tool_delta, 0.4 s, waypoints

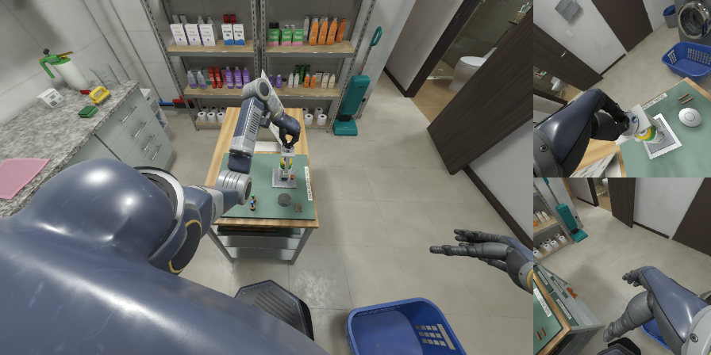R 426 427 127, -39 80 45, 90 23 37, 96, tips 15 -12 123, 21 106 124, 4 106 125, -13 107 122, -28 104 102. L 82 489 522, 1 100 0, -100 1 2, 0, tips 15 -43 123, 20 -50 125, 6 -47 123, -11 -43 56, -22 -42 51. Head 32 53. Camera 728, -1 80 60, 100 1 0

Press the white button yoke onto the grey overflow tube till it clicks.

R500501501500500500500 L501501494499501500501t501488494i502507497m499503498r500499498l500499498
